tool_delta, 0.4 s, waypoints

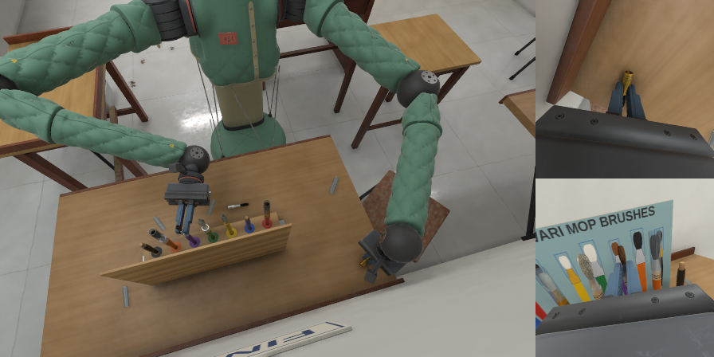R -220 634 180, -1 -4 -100, -100 -3 1, 8. L 302 794 132, 0 100 0, -60 0 80, 9. Base. Camera 807, 0 89 45, 100 0 0

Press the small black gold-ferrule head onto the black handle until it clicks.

R485500498500499500492 L500500500500500500492
